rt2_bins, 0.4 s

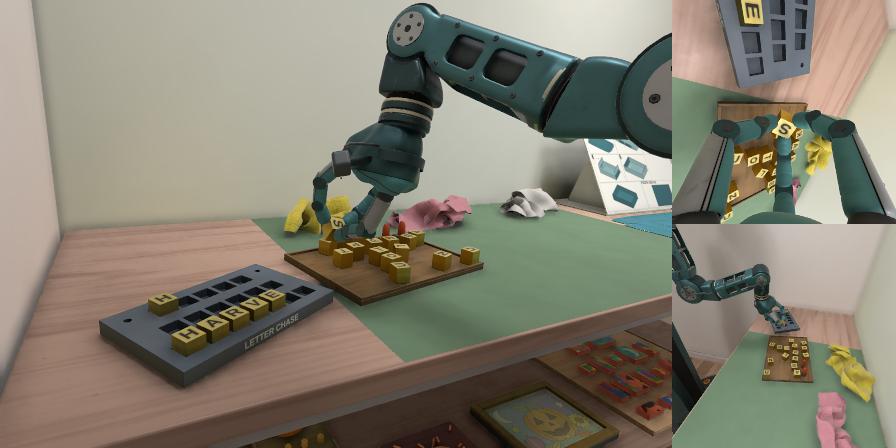R 472 6 100, 58 1 -82, 74 -43 52, 21, tips 0 -17 152, 18 10 152, -16 10 152. Camera 109 419 248, 64 -72 -26, -73 -68 6

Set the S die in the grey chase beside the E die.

0 128 139 128 96 125 179 244 128 128 128 128 128 128 128 128 128
